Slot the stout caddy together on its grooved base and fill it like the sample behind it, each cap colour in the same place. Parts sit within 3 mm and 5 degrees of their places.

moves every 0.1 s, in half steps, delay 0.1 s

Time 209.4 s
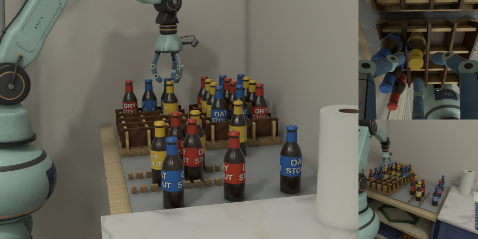C514 R489573676501600500466501406050t500467647i528517647m471517647e418485634

R505474401
R505486387
R506496380
R505502378
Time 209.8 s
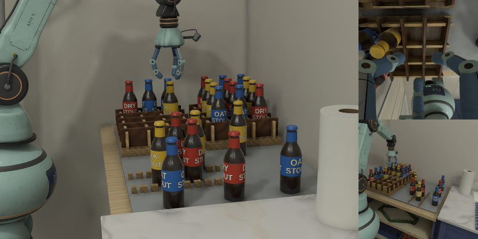C514 R490568654501600501466501406050t500467647i528517647m471517647e413480625

R506506380
R506506380
R505508378
R507510378
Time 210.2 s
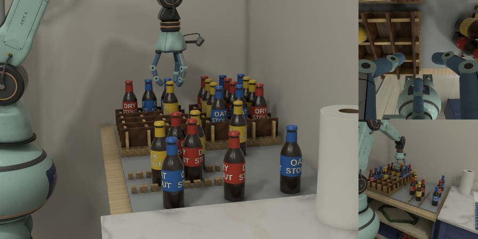C514 R492569628501600501466501406050t500467647i528517647m471517647e411478616

R506512380
R507514382
R506518394
R505524412
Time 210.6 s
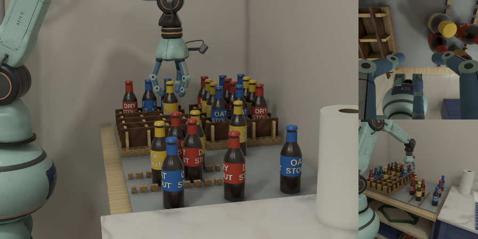C514 R494572602501600501466501406050t500467647i528517647m471517647e412478609

R504528443500500500500
R502528471
R500518487
hold
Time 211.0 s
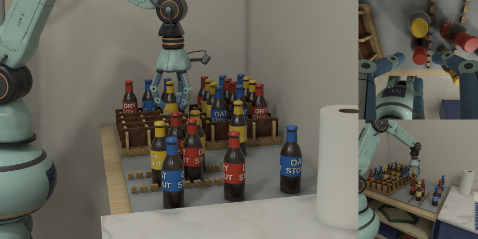C514 R494578591500600501466501406050t500467647i528517647m471517647e416480604

hold
hold
R501530502499500498500t500512500i490494500m510494500
R502558499
R502562499t500513500i489494500m511494500
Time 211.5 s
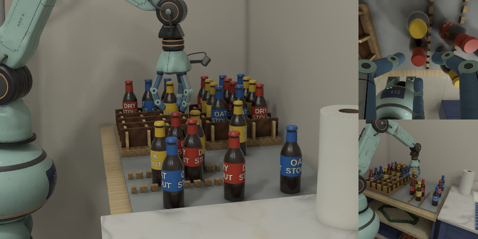C514 R494580590501600500466501406046t500470647i527516647m472516647e417481604

R502550499t500506500i490494500m511494500
R500528500t500506500i495497500m505497500
Rt500502499i499499499m501499499
Rt500514493i485491491m514491491
